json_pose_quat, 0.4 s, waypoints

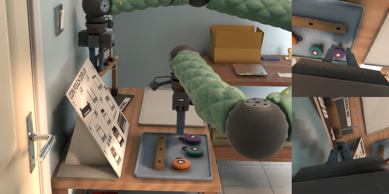R 917 -29 176, 0 0 -100, -99 10 0, 16. L 629 151 50, 1 0 -100, -4 -100 0, 35. Camera 597 1504 611, 10 -94 -33, -99 -10 1
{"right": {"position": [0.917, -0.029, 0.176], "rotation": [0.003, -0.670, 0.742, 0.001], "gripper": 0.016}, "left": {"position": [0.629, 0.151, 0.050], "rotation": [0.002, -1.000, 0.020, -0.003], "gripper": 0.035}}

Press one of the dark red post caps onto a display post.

{"right": {"position": [0.917, -0.028, 0.177], "rotation": [0.000, -0.670, 0.742, 0.001], "gripper": 0.000}, "left": {"rotation": [0.003, -1.000, 0.021, -0.003]}}
